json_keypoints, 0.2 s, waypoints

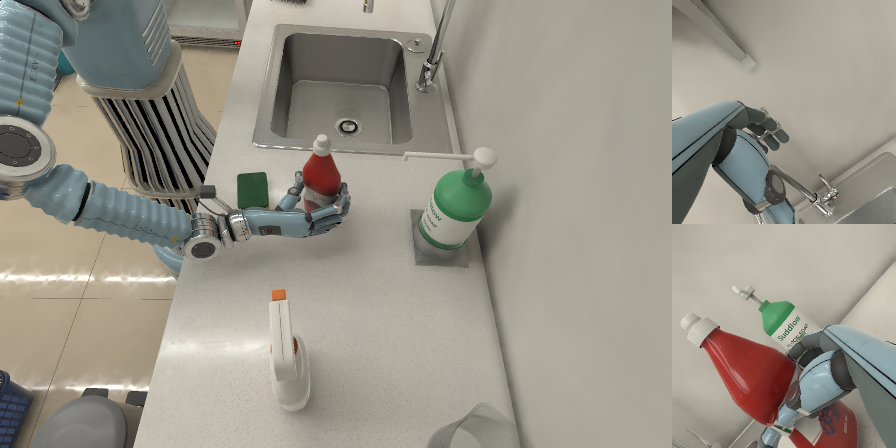R 496 -374 276, 34 94 1, 94 -34 3, 74, tips 15 43 128, 25 135 127, 6 132 128, -12 133 123, -27 133 106. L 599 -18 574, 0 0 -100, -100 0 0, 108, tips 16 -23 126, 25 -155 127, 6 -155 127, -11 -156 122, -28 -156 103. Camera 508 -821 857, 3 52 -85, 100 3 5
{"right": {"points": [455.0, -486.9, 275.1, 451.6, -358.0, 274.5, 539.9, -390.0, 277.5], "thumb": [15.0, 43.2, 127.9], "index": [24.5, 135.2, 127.4], "middle": [6.0, 132.0, 127.6], "ring": [-11.8, 132.8, 122.9], "little": [-27.3, 133.5, 106.2]}, "left": {"points": [598.9, -18.2, 694.4, 534.7, -18.1, 574.6, 662.7, -18.1, 574.3], "thumb": [16.1, -22.7, 126.3], "index": [24.9, -155.2, 127.3], "middle": [6.5, -155.1, 127.3], "ring": [-11.3, -155.9, 122.4], "little": [-27.9, -155.8, 103.1]}}

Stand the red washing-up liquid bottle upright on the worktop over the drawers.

{"right": {"points": [454.8, -486.3, 262.7, 459.6, -360.2, 262.0, 532.6, -387.0, 264.6], "thumb": [15.5, 63.6, 128.8], "index": [24.1, 116.2, 128.1], "middle": [6.3, 123.1, 127.2], "ring": [-11.5, 128.1, 122.4], "little": [-27.4, 131.5, 107.1]}, "left": {"points": [598.1, -17.9, 694.5, 533.9, -17.9, 574.6, 661.9, -17.9, 574.4]}}
